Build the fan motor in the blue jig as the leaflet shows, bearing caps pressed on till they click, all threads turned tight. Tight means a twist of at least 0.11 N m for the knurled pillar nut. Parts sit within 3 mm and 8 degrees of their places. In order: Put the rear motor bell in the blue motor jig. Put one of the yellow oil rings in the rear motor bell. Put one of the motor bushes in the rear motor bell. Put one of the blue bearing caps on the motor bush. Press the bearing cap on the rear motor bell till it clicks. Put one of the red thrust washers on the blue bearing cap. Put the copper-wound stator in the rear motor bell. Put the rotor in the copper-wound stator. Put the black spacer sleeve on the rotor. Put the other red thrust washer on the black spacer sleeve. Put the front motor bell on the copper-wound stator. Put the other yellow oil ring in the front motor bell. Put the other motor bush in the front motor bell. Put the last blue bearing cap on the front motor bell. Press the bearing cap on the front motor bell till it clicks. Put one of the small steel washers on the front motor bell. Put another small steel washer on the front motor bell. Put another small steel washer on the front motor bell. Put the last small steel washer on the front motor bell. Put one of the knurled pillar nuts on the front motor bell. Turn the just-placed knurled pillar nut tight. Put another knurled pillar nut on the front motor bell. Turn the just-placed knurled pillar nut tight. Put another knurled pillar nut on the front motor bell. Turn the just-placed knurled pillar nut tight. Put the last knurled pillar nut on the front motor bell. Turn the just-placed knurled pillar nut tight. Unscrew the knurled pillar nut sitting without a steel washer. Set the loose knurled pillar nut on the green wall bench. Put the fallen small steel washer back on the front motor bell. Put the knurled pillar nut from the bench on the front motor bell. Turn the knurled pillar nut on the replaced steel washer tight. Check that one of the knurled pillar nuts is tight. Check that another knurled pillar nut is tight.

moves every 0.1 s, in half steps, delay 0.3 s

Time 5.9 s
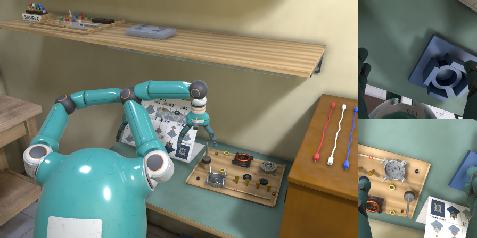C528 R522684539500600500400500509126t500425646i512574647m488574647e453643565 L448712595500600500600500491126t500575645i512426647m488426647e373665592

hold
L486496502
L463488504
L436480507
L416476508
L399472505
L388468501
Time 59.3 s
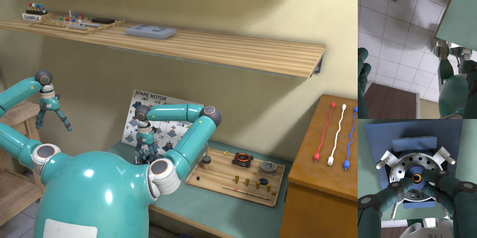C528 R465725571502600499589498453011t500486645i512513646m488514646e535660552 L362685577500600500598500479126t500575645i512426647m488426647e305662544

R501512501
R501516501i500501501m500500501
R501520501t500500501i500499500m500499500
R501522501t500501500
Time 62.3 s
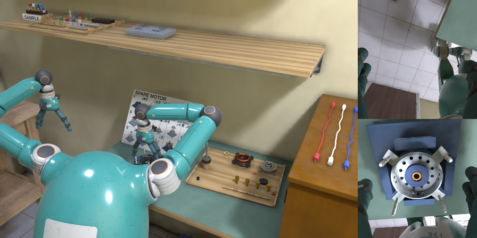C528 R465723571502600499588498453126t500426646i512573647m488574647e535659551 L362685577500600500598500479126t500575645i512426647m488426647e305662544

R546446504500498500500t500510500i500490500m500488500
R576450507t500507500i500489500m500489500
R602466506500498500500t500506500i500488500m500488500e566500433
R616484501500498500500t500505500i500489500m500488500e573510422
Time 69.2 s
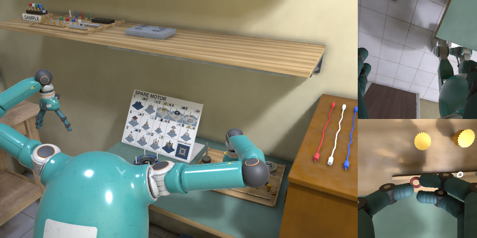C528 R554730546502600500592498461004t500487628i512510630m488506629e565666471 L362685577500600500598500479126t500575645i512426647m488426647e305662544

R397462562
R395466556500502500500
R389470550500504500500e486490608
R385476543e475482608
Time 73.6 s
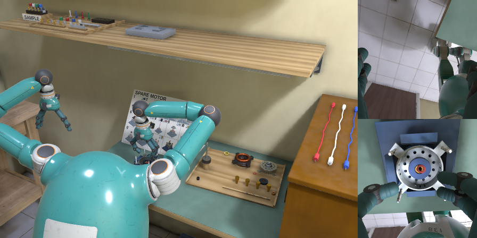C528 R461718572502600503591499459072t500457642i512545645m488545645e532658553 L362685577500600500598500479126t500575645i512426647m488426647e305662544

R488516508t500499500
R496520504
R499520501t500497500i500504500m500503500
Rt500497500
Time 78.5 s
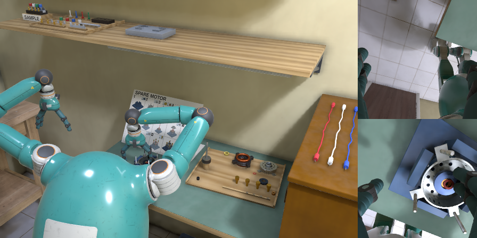C528 R453726572499599510600500507097t500443646i512556646m488558646e527664558 L362685577500600500598500479126t500575645i512426647m488426647e305662544

R504488499m500496501
R507482496m500499500
R509482495m500501500
R506490498
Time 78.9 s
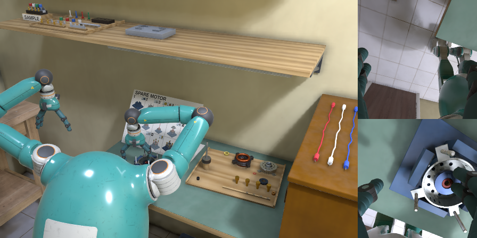C528 R453724572499599510600500507095t500443646i512556646m488555647e528663558 L362685577500600500598500479126t500575645i512426647m488426647e305663544

hold
Rm500501500
hold
R501496501
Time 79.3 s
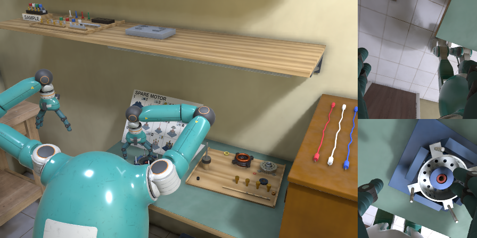C528 R455722572499599510600500507095t500443646i512556646m488555647e529662557 L362685577500600500598500479126t500575645i512426647m488426647e305662544

R506476500500502500500
R517454501
R542440505497504500500
R572440511497508500500
R595448514497510500500
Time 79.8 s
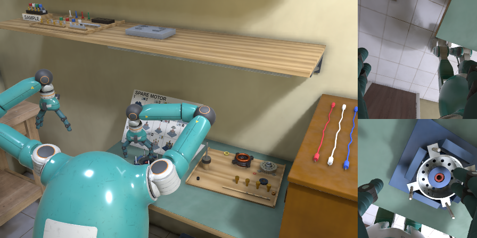C528 R456717572499599510600500506096t500443646i512556646m488556647e530660555 L362685577500600500598500479126t500575645i512426647m488426647e305662544

R608454516497512500500e571492432
R615464518497512500500
R617470517497512500500
R619478517496514498500
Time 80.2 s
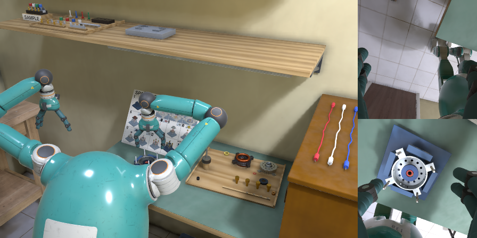C528 R475705575500600508600500499096t500443646i512556646m488556647e544658543 L362685577500600500598500479126t500575645i512426647m488426647e305663544

R621482519496514498500
R621488519497512500500e536506441
R621490519497512500500
R621494519499514499500
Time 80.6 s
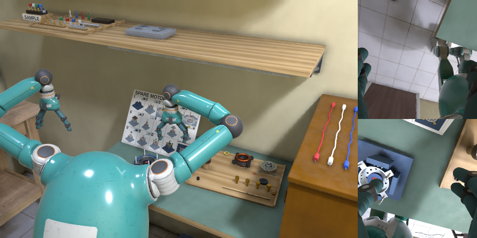C528 R504700579500600506599500488096t500443646i512556646m488556647e556660529 L362685577500600500598500479126t500575645i512426647m488426647e305663544

R621502519499514499500
R621508519497512500500
R619512517497512500500
R618518518497514500500
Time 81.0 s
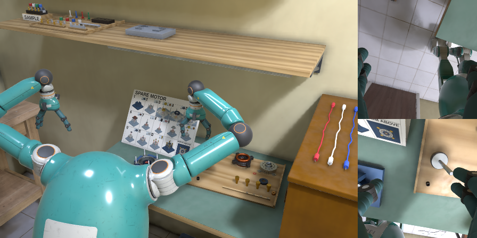C528 R530699584500600504598501479096t500443646i512556646m488556647e561662519 L362685577500600500598500479126t500575645i512426647m488426647e305663544

R615526518497514500500
R612538518497512500500e503510500
R608548516499510499500
R594560516499510499500
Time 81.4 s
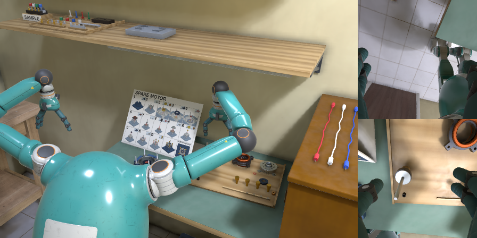C528 R553703587500600502595501470096t500443646i512556646m488556647e564666516 L362685577500600500598500479126t500575645i512426647m488426647e305663544

R579570513499508499500
R555570510499506499500
R535562506
R517554504501502499500
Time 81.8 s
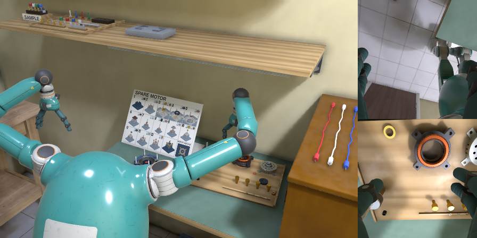C528 R574715590499600500593501463096t500443646i512556646m488556647e564670518 L362685577500600500598500479126t500575645i512426647m488426647e305663544

R507542502
R503524500
hold
hold
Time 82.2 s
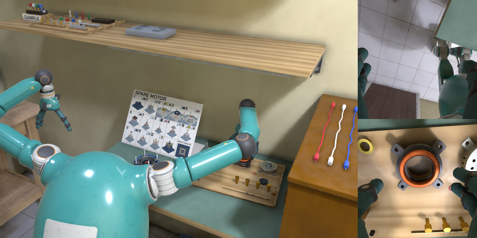C528 R579727591500600500592500462096t500443646i512556646m488556647e565674519 L362685577500600500598500479126t500575645i512426647m488426647e305663544

hold
hold
R505520503
R508542506500498500500
R507546505
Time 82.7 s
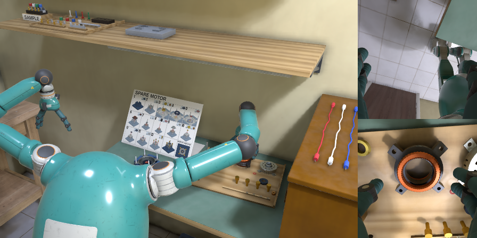C528 R579728591500600500592500462096t500443646i512556646m488556647e565674518 L362685577500600500598500479126t500575645i512426647m488426647e305663544

R504534502
R501520499
hold
hold
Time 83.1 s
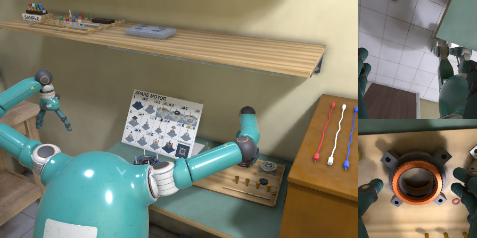C528 R581737592500600500593500462096t500443646i512556646m488556647e565677519 L362685577500600500598500479126t500575645i512426647m488426647e305663544

Rt500504500i500495500m500496500
Rt500512499i500487499m500488500
Ri500487498m500488499
Rt500508499i500487492m500488494
Rt500494500i500495497m500492492
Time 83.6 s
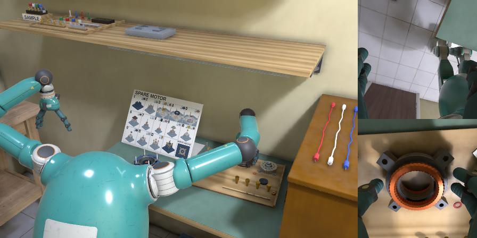C528 R580737592500600500593500462091t500445646i512553646m488554647e565677519 L362685577500600500598500479126t500575645i512426647m488426647e305663544

Rt500505501i500491501m500494501
Rt500520500i500486503m500489504
Rt500531497i500482501m500485504
Ri500481499m500483500
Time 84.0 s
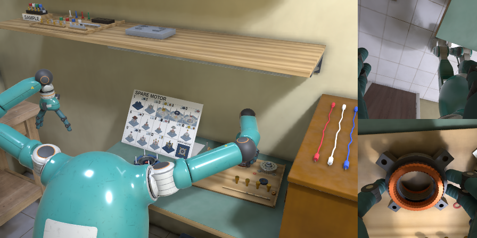C528 R581737592500600500593500462078t500448645i512542642m488542642e565677519 L362685577500600500598500479126t500575645i512426647m488426647e305663544

Rt500531495i500478490m500478495
Ri500477490
Rt500530495i500478491m500479495
R500500500i500479493
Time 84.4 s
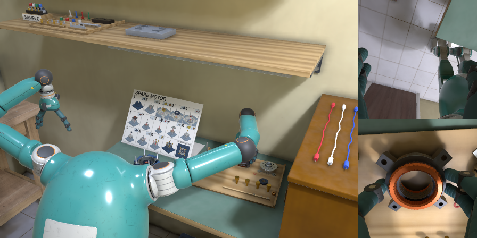C528 R580737592500600500593500462074t500451646i512542645m488543646e565677519 L362685577500600500598500479126t500575645i512426647m488426647e305663544

R499496501
R499474501
R499444501
R497410500e493468504
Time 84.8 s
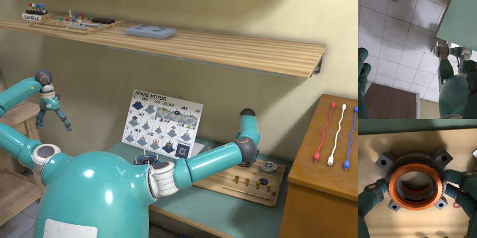C528 R581737592500600500593500462074t500452645i512542641m488543644e565677519 L362685577500600500598500479126t500575645i512426647m488426647e305663544

R492386497e490462506
R473382494e489458502
R451392490
R426410486500502500500
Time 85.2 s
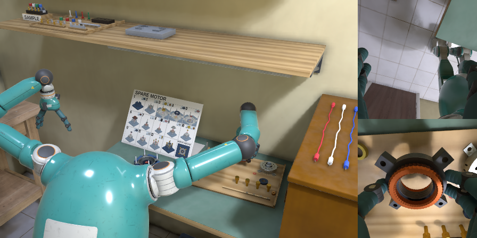C528 R580724592500600500593500462074t500452645i512542641m488543644e564672520 L362685578500600500598500479126t500575645i512426647m488426647e305663544

R406426484
R393444482499502501500t500529495i500479496
R385460482499502501500
R382474482500502500500
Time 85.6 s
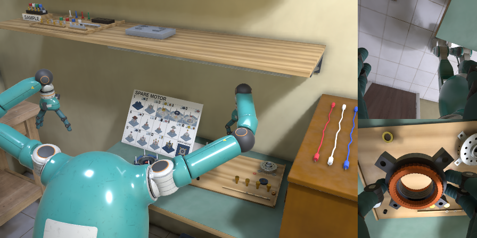C528 R568702590500600501592500462074t500452645i512542641m488543644e562665518 L362685577500600500598500479126t500575645i512426647m488426647e305663544

R381482480500504500500
R378490480e489486515
R378496480499502501500e486484520
R378502480e481486530
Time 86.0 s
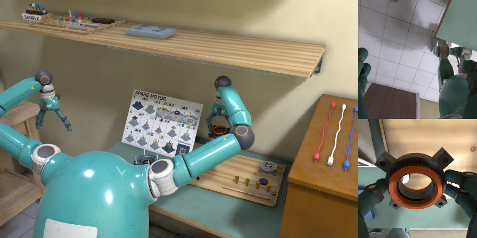C528 R543695586501600501592499460074t500452645i512542641m488543644e561662519 L362685577500600500598500479126t500575645i512426647m488426647e305663544

R379508481500502503500e478488536
R379512481501504501500
R381514480
R378520480499502501500
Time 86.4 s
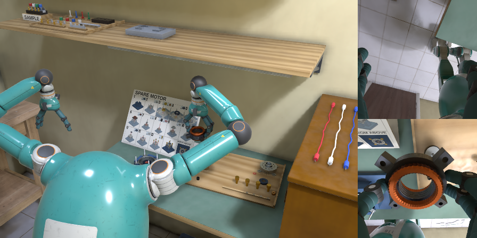C528 R514695580501600500591499458074t500452645i512542641m488543644e558659525 L362685577500600500598500479126t500575645i512426647m488426647e305663544

R382524482499504501500e454486557
R388530482e450486555
R396532482501502501500
R410536483
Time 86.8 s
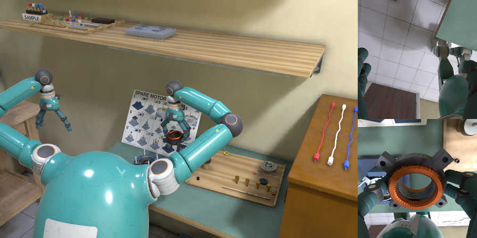C528 R491699576501600500590499456074t500452645i512542641m488543644e549657536 L362685577500600500598500479126t500575645i512426647m488426647e305662544

R430536487
R454538493
R472534495i500479497
R487520498
